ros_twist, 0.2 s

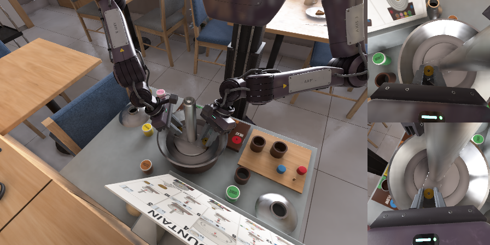R 470 -49 873, -22 45 -87, 90 44 0, 26. L 468 67 876, 46 -20 -87, -40 -92 0, 24. Base. Camera 802 230 1455, -49 -37 -79, -52 85 -8

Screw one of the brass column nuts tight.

right_twist: {linear: {x: 0.002, y: 0.000, z: 0.000}, angular: {x: 0.01, y: 0.02, z: -0.52}}
right_gripper: {position: 0.013}
left_twist: {linear: {x: 0.004, y: 0.005, z: -0.009}, angular: {x: 0.00, y: 0.00, z: -0.47}}
left_gripper: {position: 0.013}
cmd_vel: {linear: {x: 0.000, y: 0.000}, angular: {z: 0.00}}
